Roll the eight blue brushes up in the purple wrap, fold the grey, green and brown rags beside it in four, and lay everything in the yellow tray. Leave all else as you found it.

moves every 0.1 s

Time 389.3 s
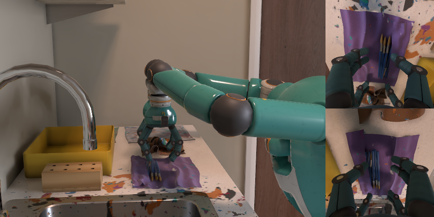C511 R495587558500600501599500511051t500466645i512533646m488533647e520546625 L498588528500600500401500489049t500534645i512468646m488468646e537545467

R495502500500500498500t500490500i500510500m500510500 L496503501500500499500t500510500i500489500m500489500
R491504500500500497500t500492500 L492505502501500497500
R489506501500500496500 L490506503501500495500m500495500
R489507501501500496500 L489507503500500495500
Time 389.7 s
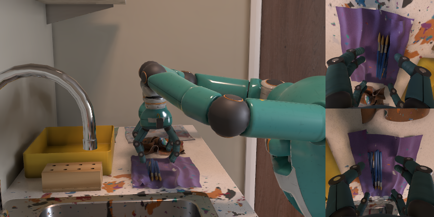C511 R491588558504600501599496511069t500457645i512542647m488542647e519548624 L495590529505600501401505489068t500543645i512458646m488458646e536547470

R490507501501500496500 L490507503500500496500
R492507500500500497500 L492508502
R495508500 L495509501
R497509500 L497509500500500500500
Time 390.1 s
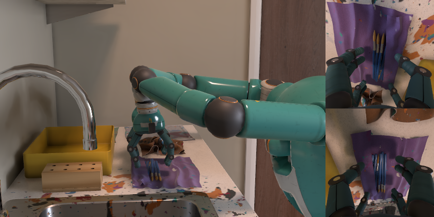C511 R488592559509600501599491511069t500456645i512543646m488543647e519550621 L492593530508600501401508489069t500544645i512457646m488457646e535548474

R498509500 L498509500
R498509500 L499509500
R499508500e500500501 L499508499
R499506499 L499506500
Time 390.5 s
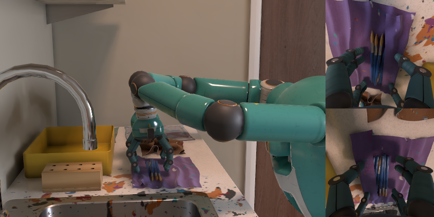C511 R487596559509600501599491511069t500456645i512543646m488543647e519551621 L491597530509600501401509489069t500544645i512457646m488457646e534550474

hold
L500501500
hold
Rt500499500
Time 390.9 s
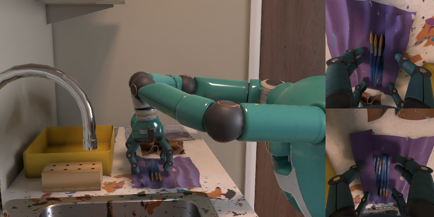C511 R487596558508600501599492511069t500457645i512543646m488543647e519551621 L491597530508600501401508489069t500544645i512457646m488457646e534551474

hold
hold
R500501500 Lt500501501
Rt500499501
R501500501
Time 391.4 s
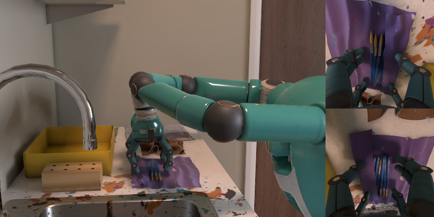C511 R487596558508600501599492511070t500456645i512543646m488543647e519551621 L491597530508600501401508489070t500544646i512457646m488457646e534551474

R503501501 L503501500
R505501501t500499500 L505501500
R506500500 L506500501
R506501500 L506500501
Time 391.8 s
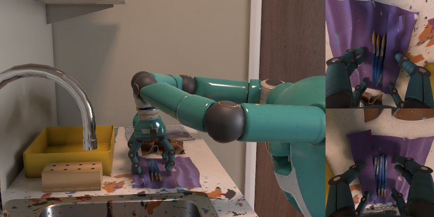C511 R489596559508600501599492511071t500455646i512543646m488543647e519551622 L493597530508600501401508489071t500545646i512457646m488457646e535551473

R506500501 L505500500
R506500501t500501500 L505500500
R505501501 L506500500
R505500501 L506500501
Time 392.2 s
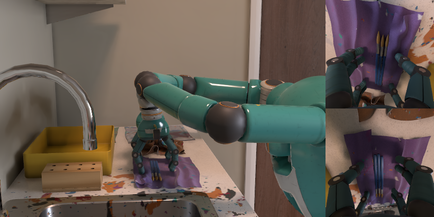C511 R491596559508600501599492511071t500455646i512543646m488543647e519551624 L495597530508600500401508489071t500545646i512457646m488457646e535551471

R506500501t500501500 L505501501t500499499
R506500500 L505501501
R505500500 L506501501
R505500501 L506501501
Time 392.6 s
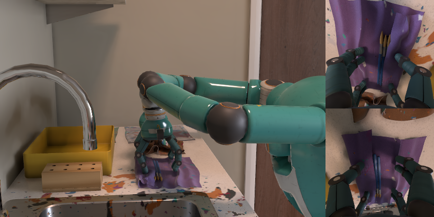C511 R494595559509600501599491511070t500456646i512543646m488543647e519551625 L498597530508600500401508489070t500544645i512457646m488457646e536551470

R506501501 L506500500
R506501501 L505500500
R505500501 L505500501
R504500500 L505500501
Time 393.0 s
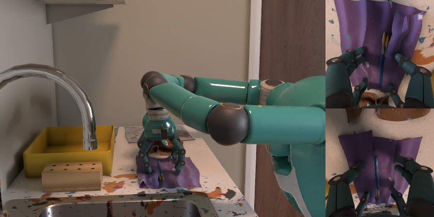C511 R496596560508600501599491511070t500456646i512543646m488543647e519551626 L500597531508600501401508489070t500544645i512457646m488457646e536551469

R503500500
hold
hold
hold
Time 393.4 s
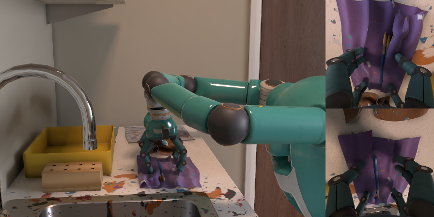C511 R497595560509600501599491511070t500456646i512543646m488543647e519551627 L501597531508600501401508489070t500544645i512457646m488457646e536551469

hold
hold
hold
hold
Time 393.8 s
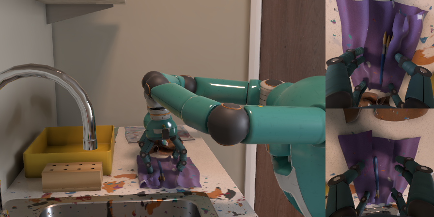C511 R497595560509600501599491511070t500456646i512543646m488543647e519551627 L501597531508600501401508489070t500544645i512457646m488457646e536551469

hold
hold
hold
Rt500499500
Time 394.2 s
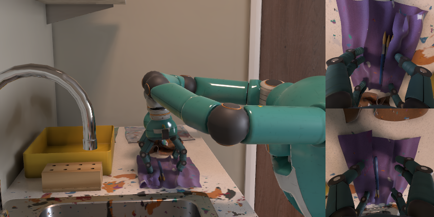C511 R497595560509600501599491511070t500456646i512543646m488543647e519551626 L501597531508600501401508489070t500544645i512457646m488457646e536551469

hold
hold
hold
hold
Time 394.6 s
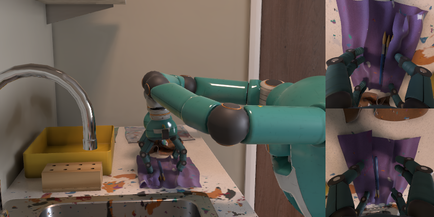C511 R497596560509600501599491511070t500455646i512543646m488543647e519551626 L501597531508600501401508489070t500544645i512457646m488457646e536551469

hold
R501501500 L502501500
R504501501t500501500 L504501500
R506501501 L505501500
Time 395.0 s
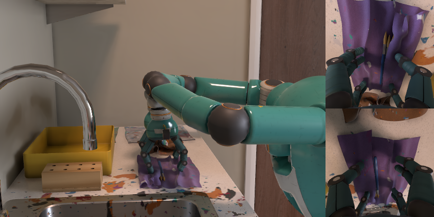C511 R498596560508600501599492511071t500455645i512543646m488543647e519551627 L502597531508600501401508489070t500544645i512457646m488457646e536551468

R506501501 L506501501
R505501500 L506501501t500500501
R505500500 L505501500
R505500501 L505500500
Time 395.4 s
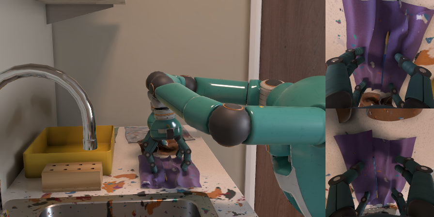C511 R500596560508600501599491511070t500456645i512543646m488543647e520552628 L504597531508600501401508489070t500544646i512457646m488457646e537551467

R506500501 L506500500
R506500500 L506501500
R505500500 L506501500
R505501501 L506501501
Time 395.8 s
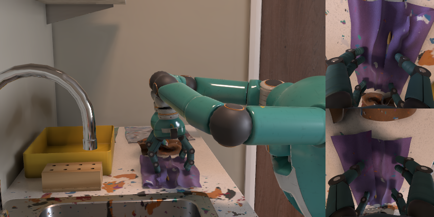C511 R503596560508600501599492511070t500456645i512543646m488543647e520552629 L507597531508600501401508489070t500544646i512457646m488457646e537551466

R505501501t500499500 L506501501
R505500501 L506501500
R505500500 L506500500
R506500500 L505500501
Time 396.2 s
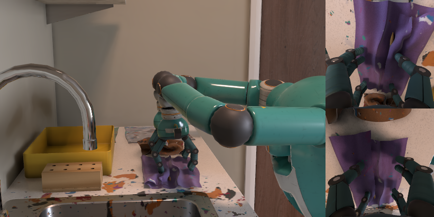C511 R505596560508600501599492511070t500456645i512543646m488543647e520552630 L510597531508600500401508489070t500544646i512457646m488457646e537551465

R506501501 L505500501
R506501501 L506500501
R505500501 L506501501
R504500500t500501500 L504501500
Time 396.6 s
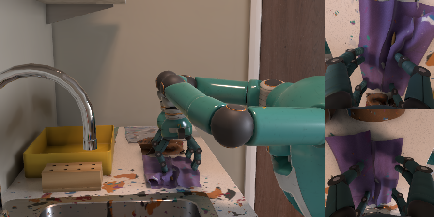C511 R508596561508600501599492511070t500455645i512543646m488543647e520552631 L512597532508600500401508489070t500544646i512457646m488457646e538551465

R501501500
R500501500 Lt500500499
hold
hold
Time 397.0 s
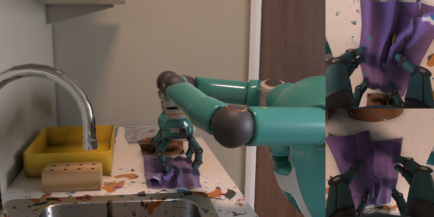C511 R508596561508600501599492511070t500456645i512543646m488543647e520552631 L512597532508600500401508489070t500544645i512457646m488457646e538551465

hold
hold
hold
R501500500 L501500500
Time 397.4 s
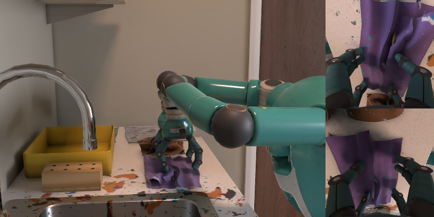C511 R508596561508600501599492511070t500456645i512543646m488543647e520552631 L512597532508600500401508489070t500544645i512457646m488457646e538551465

R503500500 L503500501
R505500501 L505501501t500500501
R505500501 L505500500
R505500500 L505500500
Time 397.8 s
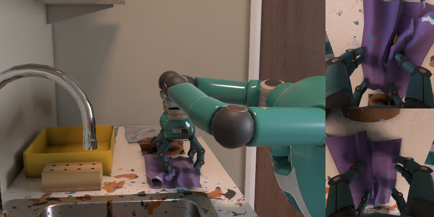C511 R510596561508600501599492511070t500456645i512543646m488543647e520552631 L514597532508600500401508489070t500544646i512457646m488457646e538551464

R505501500 L505501501
R504501501t500499500 L504501501
hold
R500501500
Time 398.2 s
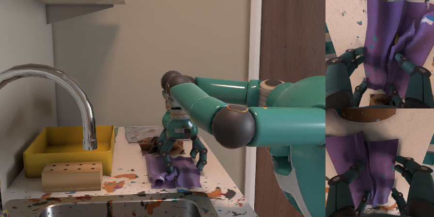C511 R511596561508600501599492511070t500456645i512543646m488543647e521552632 L516597532508600500401508489070t500544646i512457646m488457646e538551464

Rt500500501
Lt500500499
hold
R500501500
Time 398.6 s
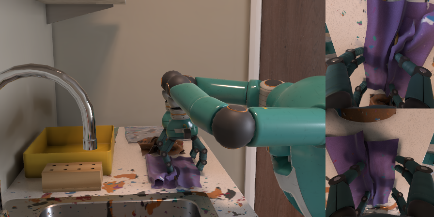C511 R511596561508600501599492511070t500456646i512543646m488543647e521552632 L516597532508600500401508489070t500544645i512457646m488457646e538551464

Lt500499500
R500499500t500499500i500501500m500501500 L500498500t500501500i500499500m500499500
R500496500 L500495500
R500492500 L499492500
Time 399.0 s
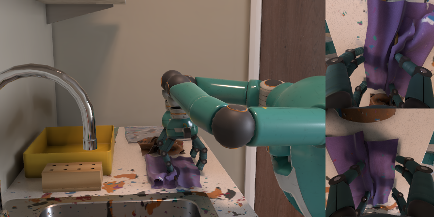C511 R511595561508600501599492511071t500455646i512543646m488543647e521552632 L516596532508600500401508489071t500545645i512457646m488457646e538551464

R500490500e501489500 L500490500m500499500
R497492499t500491499i500509500m500509500e501489499 L498491499t500507500i500492500m500492500
R492495498t500487499i500513500m500513500 L493495498500500501500t500513500i500486500m500486500
R488498498500500501500 L487498497i500488500
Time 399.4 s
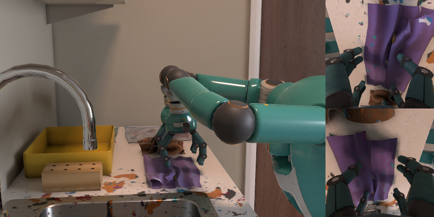C511 R510591561509600501599491511086t500448645i512551647m488551647e521548631 L514593532508600501401508489085t500552645i512450646m488450647e538549464

R484499497500500503500t500494500i500506500m500506500 L483498497500500502500
R481498497500500503500 L481497496500500503500t500502500
R480498497500500503500 L480498495500500503500
R480499496500500503500 L480499495500500503500
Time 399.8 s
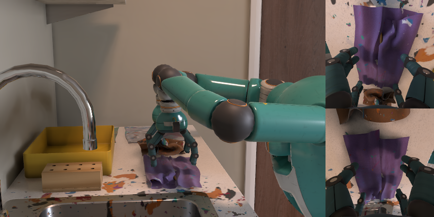C511 R502591560505600501599495511097t500442645i512556647m488556647e520548628 L506592530505600501401505489097t500558645i512443646m488443646e538548465

R480499496499500503500 L481499496500500503500
R483499497 L483499497500500503500
R486499498500500502500 L486499497
R491500498500500502500 L490499498
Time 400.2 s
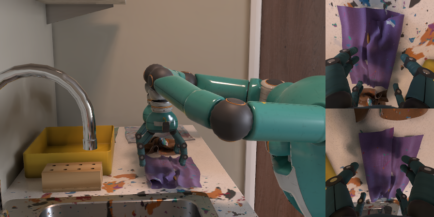C511 R494590558502600500599498511098t500442645i512557647m488557647e520548625 L499592528501600501401501489098t500558645i512443646m488443646e537548467

L496499499500500501500
hold
hold
R497501500t500511500i500492500m500492500 L497501500t500493500i500509500m500509500
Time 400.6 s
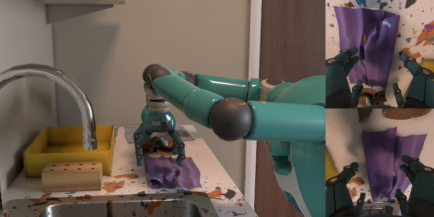C511 R493590558501600500599499511098t500442645i512557647m488557647e520548625 L498591528500600501401500489098t500558645i512443646m488443646e537548467

R493502500t500514500i500488500m500489500 L494503500i500511500m500511500
R491504499i500489500m500489500 L493505500i500506500m500506500
R490505499t500496500i500501500m500501500 L492505500t500499500i500504500m500504500
R491505499t500499500i500498500m500498500 L492505500
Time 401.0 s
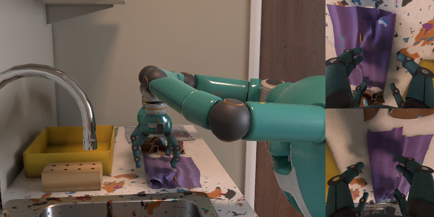C511 R490592558501600500599499511077t500453646i512546647m488547647e519549624 L494593528500600501401501489083t500551645i512452646m488452646e537549468

R493505499t500498500i500497500m500496500 L493505500t500498500
R496506499t500504500m500496500 L496506500t500496500
R499506500t500505500i500497500m500497500 L499506500t500498500i500502500m500502500
R500506500t500504500i500498500m500498500 L501506500t500495500i500506500m500506500
